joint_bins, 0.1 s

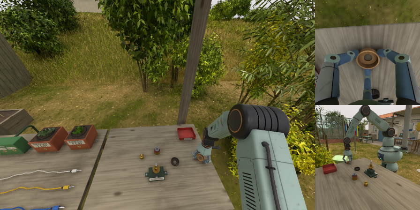R joints 4 47 100 1 28 -163, 498 -39 818, -1 0 -100, -93 37 0, 51, tips 0 -32 146, 29 17 146, -30 17 146. Torso joints 308. Base. Camera 57 220 1576, 80 10 -59, 12 -99 0

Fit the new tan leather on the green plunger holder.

128 123 129 128 131 128 64 128 128 128 128 128 128 128 128 128 128 128 128 128
